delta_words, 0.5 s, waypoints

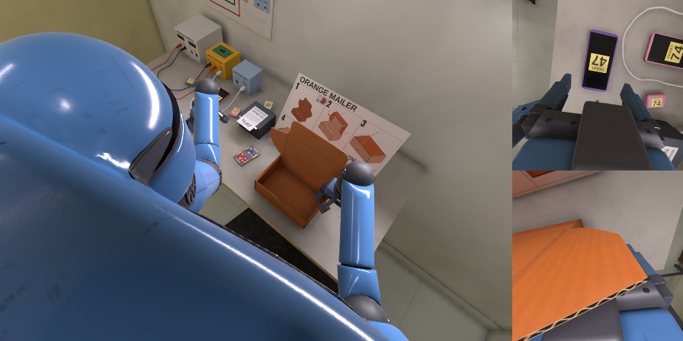R 266 761 285, 0 100 0, 74 0 -67, 94. L -208 777 655, -27 94 21, 63 0 77, 94. Base. Camera 1676, 2 88 48, 100 -2 0

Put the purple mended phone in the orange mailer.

R right 0 tipaway 0 L right 1 down 62 near 1 cw 1
